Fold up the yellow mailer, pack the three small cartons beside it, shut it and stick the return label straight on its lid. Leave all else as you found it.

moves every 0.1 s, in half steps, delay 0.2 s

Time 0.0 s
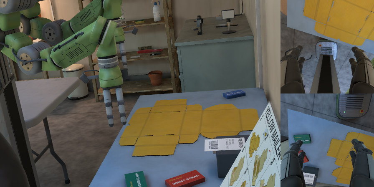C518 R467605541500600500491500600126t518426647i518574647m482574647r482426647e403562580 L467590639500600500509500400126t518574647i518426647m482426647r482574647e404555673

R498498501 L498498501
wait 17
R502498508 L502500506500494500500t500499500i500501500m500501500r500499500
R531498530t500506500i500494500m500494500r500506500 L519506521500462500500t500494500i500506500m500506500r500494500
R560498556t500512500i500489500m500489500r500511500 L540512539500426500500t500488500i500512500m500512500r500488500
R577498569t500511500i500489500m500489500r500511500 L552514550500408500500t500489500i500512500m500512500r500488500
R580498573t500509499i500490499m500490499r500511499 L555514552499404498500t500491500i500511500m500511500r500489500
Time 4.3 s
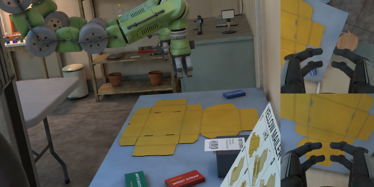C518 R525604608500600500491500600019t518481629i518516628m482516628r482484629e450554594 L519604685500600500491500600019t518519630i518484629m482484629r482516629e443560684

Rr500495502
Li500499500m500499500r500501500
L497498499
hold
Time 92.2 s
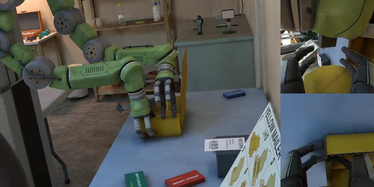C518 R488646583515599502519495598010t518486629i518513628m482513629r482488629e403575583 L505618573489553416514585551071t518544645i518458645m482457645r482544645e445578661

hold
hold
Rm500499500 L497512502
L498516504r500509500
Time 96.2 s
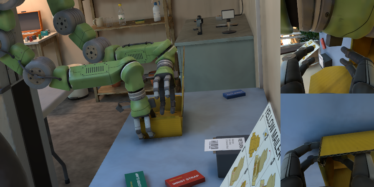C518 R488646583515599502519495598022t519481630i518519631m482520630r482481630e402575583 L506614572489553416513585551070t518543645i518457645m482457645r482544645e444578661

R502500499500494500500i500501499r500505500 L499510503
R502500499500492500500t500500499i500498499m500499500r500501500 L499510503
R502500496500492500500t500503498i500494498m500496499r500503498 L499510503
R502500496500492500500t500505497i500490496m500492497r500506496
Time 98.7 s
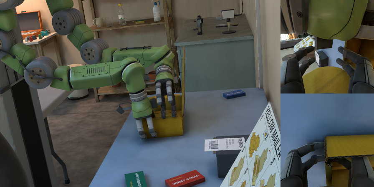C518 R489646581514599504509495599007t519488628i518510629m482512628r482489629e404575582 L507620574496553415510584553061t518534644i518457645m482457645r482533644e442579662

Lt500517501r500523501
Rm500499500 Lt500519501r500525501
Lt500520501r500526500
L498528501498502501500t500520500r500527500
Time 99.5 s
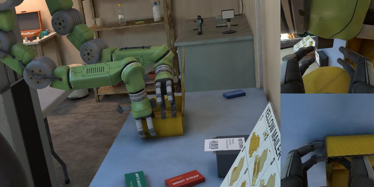C518 R489646581514599504509495599007t519488628i518510629m482512628r482489629e404575582 L507619573496553416509584553066t519539645i518457645m482457645r482538646e442579662

Ri500499499m500499500r500502499 L497522502t499522499r500530497
Rt500499500i500501500m500501500r500499500 L497512502t499521499r500530496
L497510502t499520499
L498510504
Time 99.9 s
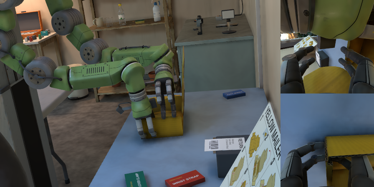C518 R489646581514599504509495599008t519488628i518512630m482512629r482489629e404575582 L506618572496553416509584553072t519546645i518457645m482457645r482544646e442579662

L496512505t500512498
L496510505t500510499r500518497
Lt500507499r500516497
Ri500498499 Lt500505499r500514498
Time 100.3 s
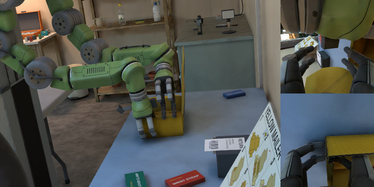C518 R489646581514599504508495599010t519487628i518513630m482513629r482488629e404575582 L507616572495553415510585552079t518552645i518457645m482457645r482551645e442579662

Lt500503499r500512498
Rm500499499 Lt500501500r500510499
Lt500499500r500509499
Ri500498498 Lt500498500r500508499
Lt500498500r500507499
Ri500498499 Lt500497500r500507499
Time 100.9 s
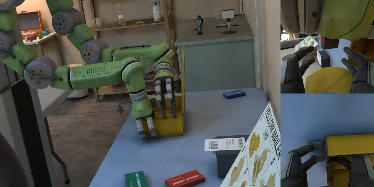C518 R489646581514599504508495599009t519487628i518512630m482513628r482488629e404575582 L507617572495553415510585552076t518549645i518457645m482457645r482548645e442579662

Ri500498499 L497508502t500497501r500507500
L497508502t500496501r500507500
Ri500498499 L498512504r500507500
L496518505t500498500r500506500
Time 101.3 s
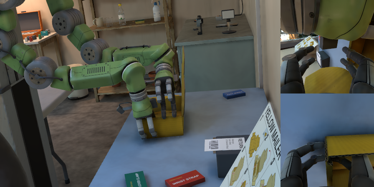C518 R489646581514599504508495599009t519487628i518511629m482513628r482488629e404575582 L507617572495553415510585552072t518546645i518457645m482457645r482546645e442579662

L496524505
L496526505
Rt500501500 L496530505
L497532502t500504500r500514500
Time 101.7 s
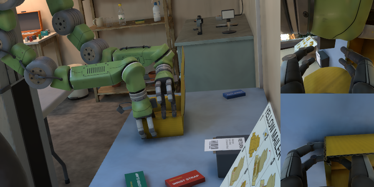C518 R489646581514599504508495599009t519487628i518511629m482513628r482487630e404575582 L507618573496553415510585552067t518540645i518457645m482457645r482540645e442579662

L497530502t500507500r500517500
Ri500499500 Lt500510500r500520501
Rm500499500r500502499 L496526501t500512500r500522501
Lt500514500r500524500
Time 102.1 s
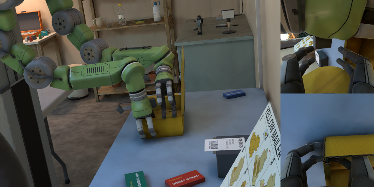C518 R489645581514599504508495599008t519487629i518511629m482513628r482487630e404575582 L507620574496553415510584553062t518535645i518457645m482457645r482535644e442579662

Rt500501499 Lt500515500r500525500
Lt500516501r500526500
Lt500516501r500527500
Lt500517500r500528499
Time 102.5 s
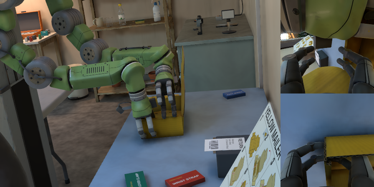C518 R489645582514599504508495599008t519487628i518511629m482512628r482488630e404575582 L507619574497554416510584553064t518537644i518457645m482457645r482537645e442579662

Ri500500499 Lt500517500r500528499
Rt500498500i500502500m500502501r500499500 Lt500517500r500528498
Rt500493501i500509500m500506501r500493500 L497534502t500518500r500529498
Rt500493502i500510501m500507502r500491501 L497536502
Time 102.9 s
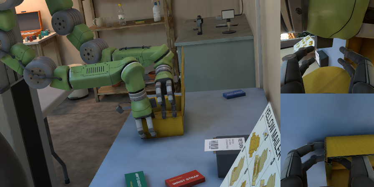C518 R489645581514599504508495599008t519487628i518511629m482512628r482488629e404575582 L507619573497554416510584553066t518540645i518457645m482457645r482539646e442579662

Rr500493501 L495538503t500518499r500529497
Ri500503501r500497501 L495540503t500519499r500530497
Rm500502501 L495542503r500530496
Ri500500501 L495544503t500520499r500531496
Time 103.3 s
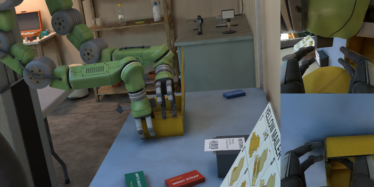C518 R489645582514599504508495599024t519480630i518520630m482519630r482480630e404575582 L507619573497553416510584553067t518540645i518457645m482457645r482540646e442579662

hold
Rt500500501 L495544503t500521499r500532496
Lt500522499r500533495
hold
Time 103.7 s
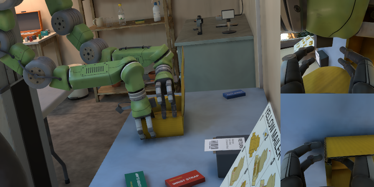C518 R489645582514599504509495599025t519480631i518521631m482520631r482480631e404575582 L507619573497554416510584553067t518540645i518457645m482457645r482540646e442579662

Ri500499500 Lt500523499r500534495
hold
Lr500535495
Lr500535494
Lt500523499r500536494
Lt500524499
R506504498 Lr500537494
R511506498
R512506497 Lr500537493
Lt500523498r500537493
Lr500538493
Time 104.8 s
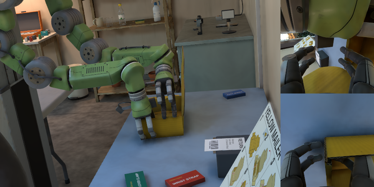C518 R489646581514599504509495599024t519480631i518520631m482520631r482480631e405575582 L507619573497553416510584553068t518541645i518457645m482457645r482541646e442579662

hold
hold
L496540505
L495528503r500538492
R504504499 L494520502
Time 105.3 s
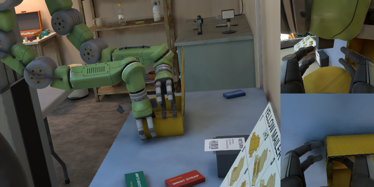C518 R490646581514599504508495599024t519480631i518520631m482520631r482480631e405575582 L507618573497554416510584553069t518542645i518457645m482457645r482542646e442579662

L495514503t500519499
L495508503t500515500r500531493
L495504503t500511500r500528494
L495496503t500506500r500522495
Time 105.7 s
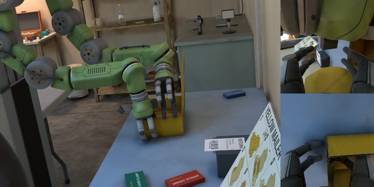C518 R490646581514599504508494599024t519480631i518520631m482520631r482480631e405575582 L507617572496553415510584553078t518551645i518457645m482457645r482552645e442579662

L495488503t500501500r500516496
L495488503t500492501r500510498
Lt500486501r500501500
L497496502t500487500r500495501
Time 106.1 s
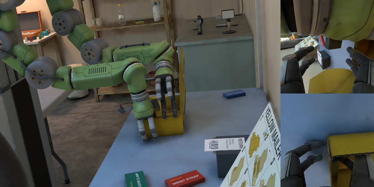C518 R490646581514599504508495600024t519480631i518520631m482521631r482480631e405575582 L507614572495553416509584553083t518556645i518457645m482457645r482567642e442579662

Rm500499500 Lr500490502
Lr500485502
Lr500482502
Rm500499500 Lr500485501
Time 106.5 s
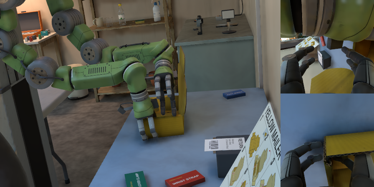C518 R490646581514599504508495600024t519480631i518520631m482521631r482480631e405575582 L506613572495553415509585552070t518544645i518457645m482457645r482561644e442579662

Ri500499500 Lt500499500i500500499m500500499r500494501
R500500500500498500500t500505500i500495500r500505500 L496498519507498500500t500494494i500506492m500506492r500495500
R502500499500496500500 L493498553520496501500t500490489i500511486m500511486r500492492
R503498498499494498500t499500500i500499500r500505500 L492496576527494501500t500489486i500511487m500511487r500486485
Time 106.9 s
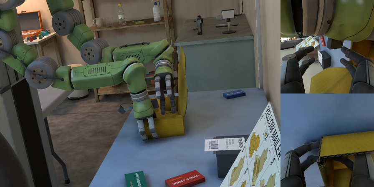C518 R490646581514599504508495600022t519481631i518519631m482520631r482481631e405575582 L506613574495554416509584554066t518541644i518459643m482459643r482545646e441579663

R503498498499492498500i500501499r500505500 L492496583530494501500t500491491i500503493m500504493r500488487
R503498498500492500500m500501500r500505500 L491496582531494503500i500503497m500503497r500496493
R503498498500492500500t500502499i500495498m500497499r500503499 L492496581531492503500i500503499m500503499r500497497
R503500498500494500500t500505497i500491496m500493497r500506496 L492498581531494503500t500500502i500503499r500500499
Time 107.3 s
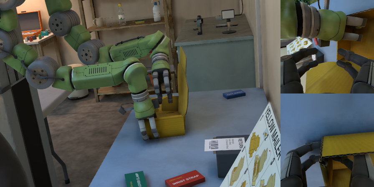C518 R491646580514599505503495600022t518481631i518519631m482520631r482485631e406575582 L505613588498568427506573568045t518530631i518469631m482469631r482531632e436580667

R500500500t500507496i500487494m500489495r500509494 L492502581531494503500t500504505i500507499m500507498r500494498
L490510577536496502500t500502500i500501500m500501500r500498500
Rt500504499i500492497m500492497r500508497 L487518577540498502500t500498497
Rt500503500 L488524574542500501500
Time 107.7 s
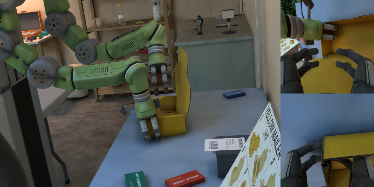C518 R492646580514599505500495600009t518486628i518512628m482514628r482490628e407575582 L504614605500582443501557582041t518531634i518474630m482474630r482528630e434579670

Ri500495499 L488528574542500501500
R500500500 L487530572542500501500
R500502500r500506497 L487530572542500501500
R498502504500502500500 L495524559533504499500e501506497
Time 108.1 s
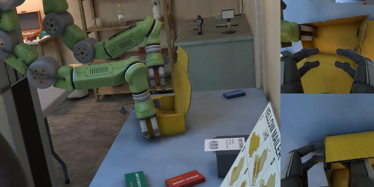C518 R492646580514599505500495600006t518488628i518510628m482513628r482491628e407575582 L501619621500595469500531595039t518528630i518473630m482473630r482528630e432578670

R493502507500508500500m500494497 L506516540522510500500
R491500511500512500500 L517508525514512500500
R491498511500514500500 L521504520512514499500
R489500512500514500500 L518504519511514498500
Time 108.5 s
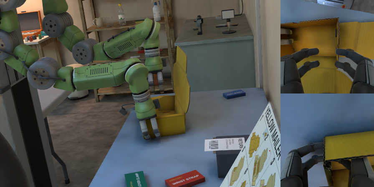C518 R491646581514599504505495600006t518488628i518509629m482513629r482491628e406576582 L502624633500599489506511599039t518528630i518473630m482473630r482528630e433579669

R491500511500514500500 L518504519511514498500
R491498511500512500500 L519504521509512499500
R489500512500512500500 L519506521509512499500
R492500510502510499500i500495497 L513504515509510499500
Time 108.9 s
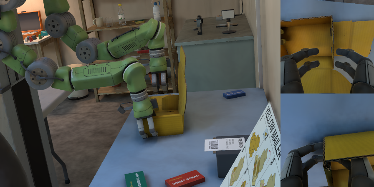C518 R490646584514599503515495599006t518488628i518509629m482513628r482491628e404576583 L507625637500600496515504599039t518528630i518473630m482473630r482528630e437578668

L505500507
hold
hold
hold
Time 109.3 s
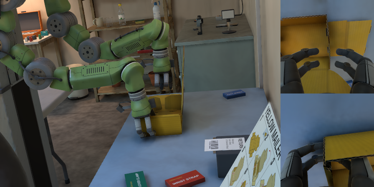C518 R489647585515599503519495598006t518488628i518509629m482513629r482491628e403576583 L509626640500600500520500598039t518528630i518473630m482473630r482528630e438578668

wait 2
R496498501
R492496503r500505498
R492496503
R496496501
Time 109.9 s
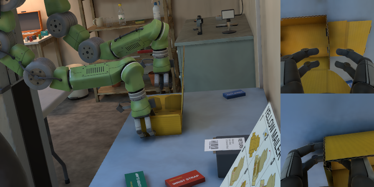C518 R488646585515599503519495598006t518488628i518510629m482513628r482491629e402576583 L509626639500600500520500598039t518528630i518473630m482473630r482528630e438578668

hold
Rr500506497
hold
L491512504500494500500t500495500i500504500m500505500r500495500
L475530510500484500500
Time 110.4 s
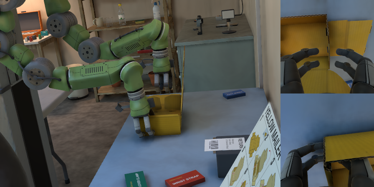C518 R488646585515599503519495598006t518488628i518509629m482513629r482491629e402576583 L509626639500600500520500598039t518528630i518473630m482473630r482528630e438578668

L472538509500484500500i500504500m500505500r500495500
L485534506499492498500t500498500i500504500m500505500r500495500
L496530501t500498500i500504500m500505500r500495500
L498528501t500498500i500504500m500505500r500495500
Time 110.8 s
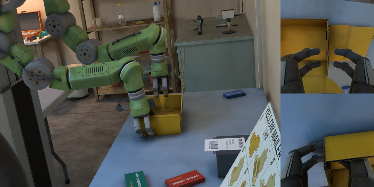C518 R488646585515599503519495598006t518488628i518509629m482513629r482491629e402576583 L505632641500600500511500599031t518523630i518476630m482478630r482523630e434580669

L500528500t500497500i500504501m500505500r500495500
L498528501t500496500i500504501m500505500r500495500
L497520499t500496500i500504500m500505500r500495500
Lt500496500i500505500m500505500r500495500
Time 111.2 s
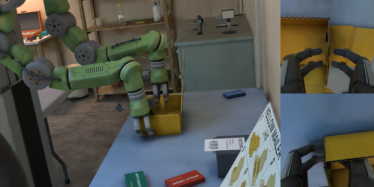C518 R488646585515599503519495598006t518488628i518509629m482513629r482491629e402576583 L505639641500600500511500599022t518520631i518482631m482484630r482516630e433582670

L498500501t500496500i500505500m500505500r500495500
Lt500496500i500505500m500505500r500495500
Lt500496500i500505500m500505500r500495500
Lt500496500i500505500m500505500r500495500
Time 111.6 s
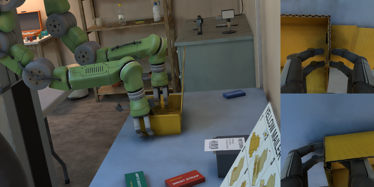C518 R488646585515599503519495598006t518488628i518509629m482513629r482491629e402576583 L505640641500600500511500599013t518515631i518486631m482489630r482511631e433582670

L502502499500502500500t500496500i500505500m500505500r500495500
L509506496500504500500t500496500i500505500m500499500r500500499
L513510494500508500500t500495500i500505500
Rr500506498 L514512495500508500500t500500499i500501499m500502499r500498499
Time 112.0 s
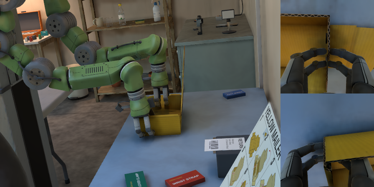C518 R488646585515599503519495598006t518488628i518510629m482513629r482491629e402576583 L506640640500600500513500599001t518510631i518493631m482492631r482508631e434582669

L514510495500508500500t500496496i500508494m500512494r500489495
Ri500494496 L514512495500508500500t500491493i500515489m500518489r500483490
L511510498t500488492i500518487m500521486r500480487
L504508499500504500500m500520486
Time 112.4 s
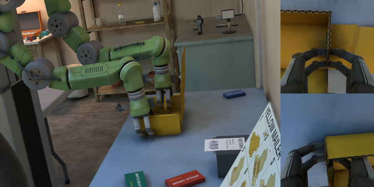C518 R488646585515599502519495598006t518489628i518510629m482512628r482490629e402576583 L509642639500600500518500598000t518509630i518494630m482493630r482508630e437581668

Rr500507497
Ri500493495
L498508501
Ri500492495
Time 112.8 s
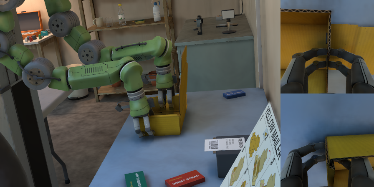C518 R488646585515599502520495598006t518489628i518511629m482512628r482490629e402576583 L510642639501600500520500598000t518508629i518494629m482493630r482508630e438581668

Rm500496498r500506497
R500498500i500496498m500498499r500503499
Rt500499500i500500501m500500499r500501500
R502496499i500501500m500501500r500499500 L497510499
R504496499t500498500i500502500m500502500r500498500 L496512498
R504498499500498500500t500497500i500502499m500502500r500497500 L494512499501500502500
Ri500502499m500502500 L494514499
L493516497
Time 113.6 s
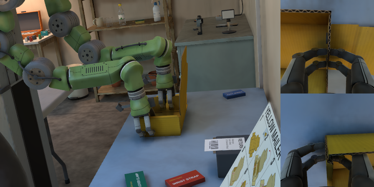C518 R489646585515599503518495598012t518486628i518514630m482514629r482488630e403576583 L510642639501600500519500598000t518508629i518494629m482493630r482508630e438581668

L491518497
L491520497
L491522497
hold
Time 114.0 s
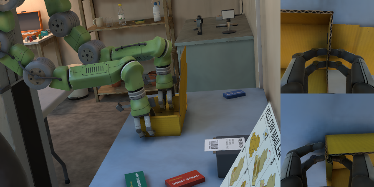C518 R489646585515599503518495598014t518485628i518515630m482515629r482487630e403576583 L510643638501600500520500598000t518508629i518494629m482493630r482508630e438581668

Ri500499499
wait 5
Ri500498500
R501500497
hold
Ri500498499
